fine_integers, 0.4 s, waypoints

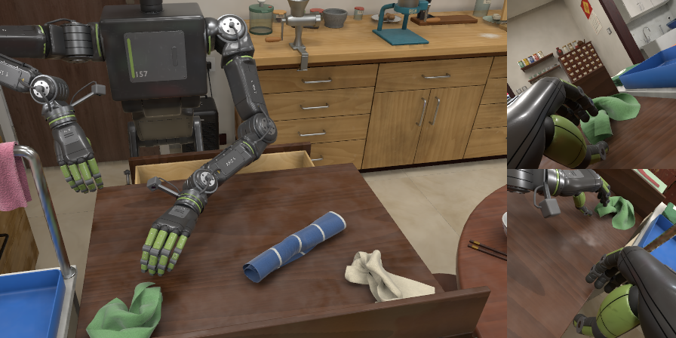R 433 -172 886, -6 15 -99, 96 27 -1, 44, tips 15 17 124, 21 76 125, 4 76 125, -13 77 121, -27 79 109. L 692 -47 829, 59 -41 -69, -67 24 -71, 35, tips 15 -22 124, 21 -72 125, 4 -72 125, -13 -73 121, -28 -75 109. Base. Camera 1383 11 1496, -82 17 -54, 20 98 1
43306,-17156,88604,-18206,-23870,-1307,4421,1476,1706,12414,2101,7636,12501,397,7618,12488,-1268,7708,12125,-2703,7904,10900,69242,-4698,82901,-14392,22189,-10362,3533,1531,-2171,12407,2107,-7209,12497,408,-7199,12516,-1282,-7308,12145,-2753,-7532,10923,0,0,0

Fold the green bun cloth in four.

43308,-17149,88605,-18211,-23875,-1290,4426,1482,1701,12415,2097,7632,12503,369,7571,12492,-1265,7691,12122,-2708,7919,10899,70731,-5196,82058,-14520,22114,-10414,3511,1541,-2141,12412,2105,-7225,12500,405,-7253,12479,-1284,-7294,12143,-2746,-7518,10923,-15,2,0
